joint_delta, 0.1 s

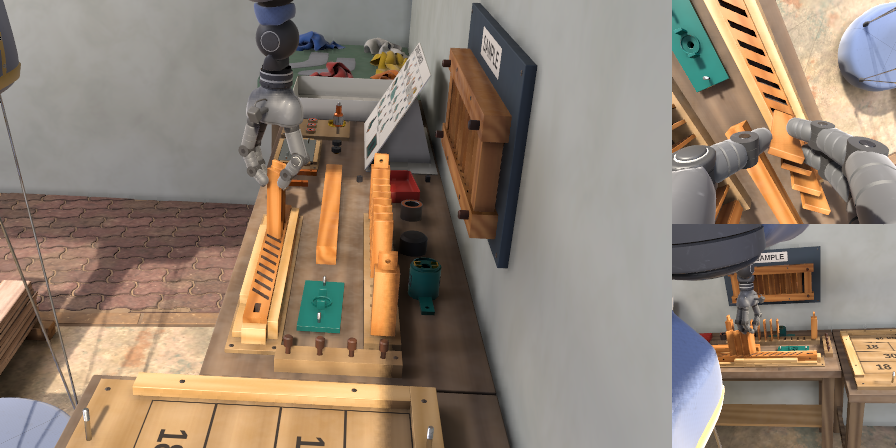R joints 100 27 -112 103 -70 6 12, 737 -76 166, -3 3 -100, -90 44 4, 21, tips 0 -24 176, 15 12 175, -15 27 179. Torso joints 819. Base. Camera 909 -1468 698, -3 91 -41, 100 5 4

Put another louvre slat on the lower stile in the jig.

R493500498497504493498485t500509496i500500500m500486496 B500500500
